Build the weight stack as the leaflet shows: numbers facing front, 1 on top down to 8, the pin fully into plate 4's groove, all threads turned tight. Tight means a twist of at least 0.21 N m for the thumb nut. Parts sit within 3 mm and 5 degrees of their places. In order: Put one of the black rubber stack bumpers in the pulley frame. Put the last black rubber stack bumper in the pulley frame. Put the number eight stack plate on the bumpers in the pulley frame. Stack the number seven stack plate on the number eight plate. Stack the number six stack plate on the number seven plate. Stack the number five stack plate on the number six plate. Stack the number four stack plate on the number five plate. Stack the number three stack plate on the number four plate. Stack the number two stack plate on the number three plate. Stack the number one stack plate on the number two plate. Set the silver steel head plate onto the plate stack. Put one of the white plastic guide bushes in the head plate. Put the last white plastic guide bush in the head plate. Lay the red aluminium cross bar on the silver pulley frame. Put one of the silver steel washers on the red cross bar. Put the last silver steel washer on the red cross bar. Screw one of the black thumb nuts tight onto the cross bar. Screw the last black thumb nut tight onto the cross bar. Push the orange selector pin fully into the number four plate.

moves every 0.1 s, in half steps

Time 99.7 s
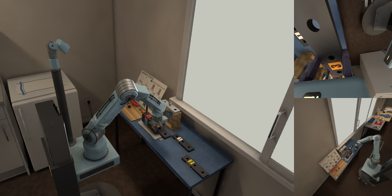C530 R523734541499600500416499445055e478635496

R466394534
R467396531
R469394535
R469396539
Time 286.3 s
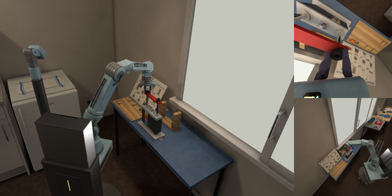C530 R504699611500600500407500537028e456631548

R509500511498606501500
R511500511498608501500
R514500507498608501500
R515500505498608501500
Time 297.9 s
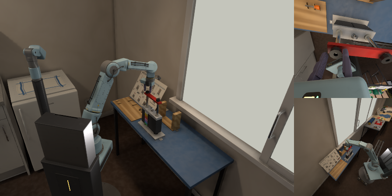C530 R511697608499600500582500443040e446632561

R498480531502454499500
R496514554503420501500
R498532568501404502500
R497534571502400504500
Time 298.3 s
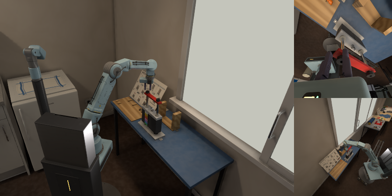C530 R510698620499600501600501499028e450636565

R495536567502400504500
R497536564502400504500
R493540561502398504500e540542529
R493544555502400504500
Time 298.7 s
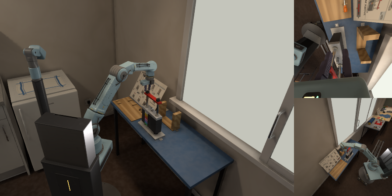C530 R509707633496600499573504568028e458645572

R492546549500400504500
R490550543499402503500
R489556537499400503500
R489558531499398503500
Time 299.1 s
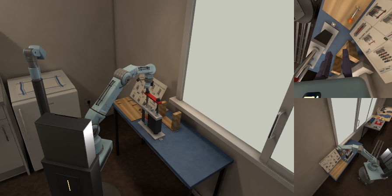C530 R507718642495600495508505600028e463653578

R487564525497398503500
R484568520496400502500
R484568513498400501500
R485572511498400501500e515520505
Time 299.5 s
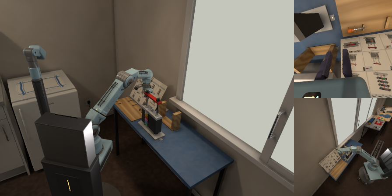C530 R504733646500600491437507577028e466660582

R486572508497400499500e518520506
R485574511497400499500e514520507
R483572511497400499500e514520507
R485572511497400499500e516522506
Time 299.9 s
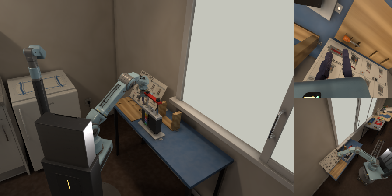C530 R501749649508599491401509513028e469664583

R485570511499402498500e515522505
R485566511499412498500e515524505
R487554510499428498500e514522503
R492538506499450498500
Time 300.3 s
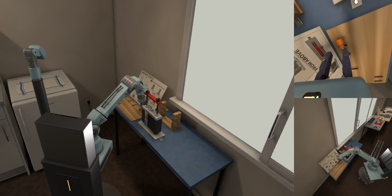C530 R498761651513599497412510454028e473670584

R496516502501474497500
hold
R500500500500500500500
hold
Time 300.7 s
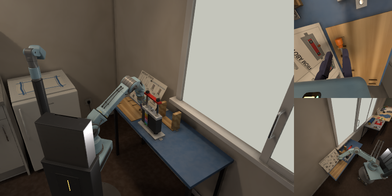C530 R497763651514599498415511448028e473670584

hold
R505516496500496500500
R509532490500492500500
R511540489501492502500
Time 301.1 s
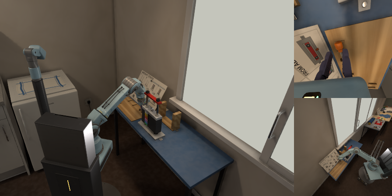C530 R499767649514599498417510445028e474672585

R508536492501494502500
R502534495
R501528497500500500495
R503516501
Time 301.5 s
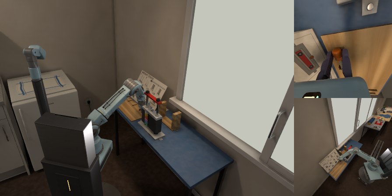C530 R499774649513599499418510443022e476676585

R506506504
hold
hold
R500500500500500500493
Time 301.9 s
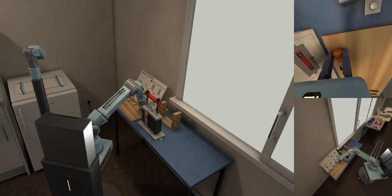C530 R500774649513599499418510443023e477677586

hold
hold
R498500501500498500491
hold
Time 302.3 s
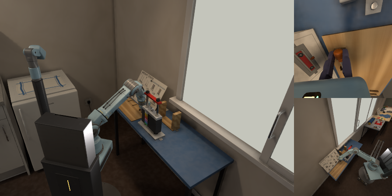C530 R500774649513599499418510443020e477677586

hold
R498478501500500500500
R497456497500502500500
R489442485500510500500
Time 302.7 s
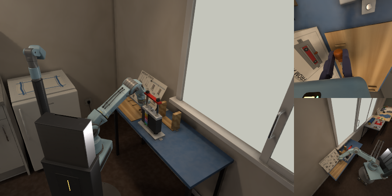C530 R499768649513599499418510444020e476674585

R478444472498520501500
R458450452498534501500
R443456435497548503500e472430464
R434458426497554503500e468428459
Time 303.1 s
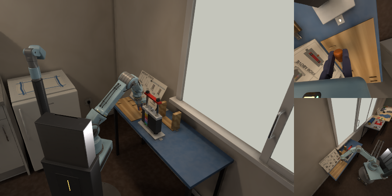C530 R490758637511599494405508470020e470660578

R434460426497556503500
R439462421497558503500
R448466418500558504500
R464474409500560504500
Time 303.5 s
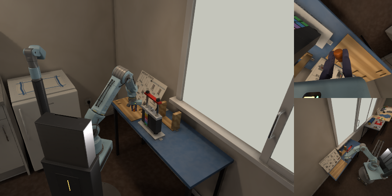C530 R477750620505599490401506512020e462645569

R480484406500562504500
R499494405500562504500
R515500401500562504500
R528508402500558506500
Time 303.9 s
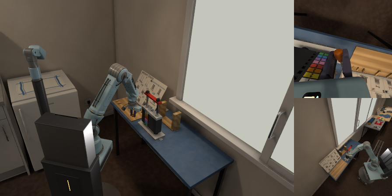C530 R477749601498599490414503551020e459637557

R536514405502554504500e523490447
R541514411502552504500e525494451
R541512422501548502500e522496458
R543510458501532502500e521504478
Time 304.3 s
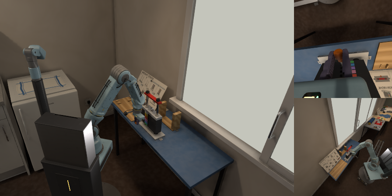C530 R486752582492599493440500580020e464635547

R539504495500514500500e520512496
R525502507e512510502
R508500503e503504501
Re501500502
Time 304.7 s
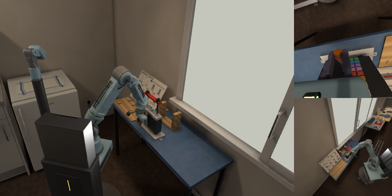C530 R491752582491599494445500584020e467636546

hold
hold
R503500503
R507502506
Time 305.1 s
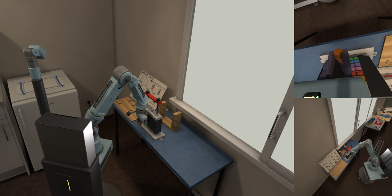C530 R492752582491599494445500584020e467636546

R509502507501500502500
R509502507
R509500507
R509500507
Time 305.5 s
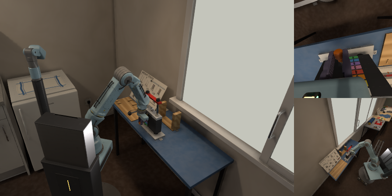C530 R494753584490599494445500584020e468638547

R509500505
R509500505
R509500507
R509500507
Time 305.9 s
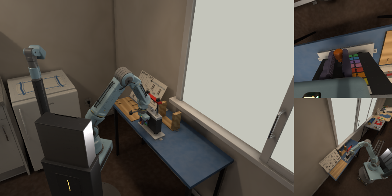C530 R496753585490599494445500584020e469639547

R506500504
hold
hold
hold
R500500500503500497500
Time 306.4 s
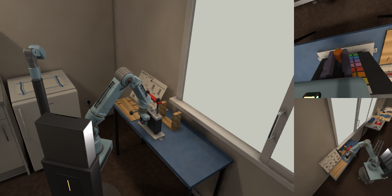C530 R496753585490599494445500584020e470639548

R503500503506500493500
R509500505508500488500
R511500506510500483500
R512500508513500479500
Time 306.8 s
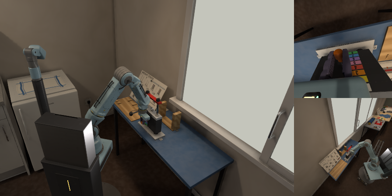C530 R498753586498600500445499583020e468638547

R513498510515500479500
R515498509514500477500
R514500507514500477500
R515500509514500477500
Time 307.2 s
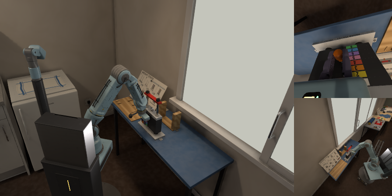C530 R500753588512599509445499583020e463635549

R515498509514500477500
R512498508512500478500
R512498508513500479500
R512496508514500481500
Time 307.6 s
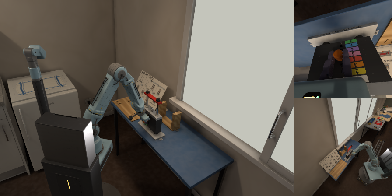C530 R503754590529594520445500583020e457635556

R509496505509500485500
R508496503506500489500
R508496503
R509496505
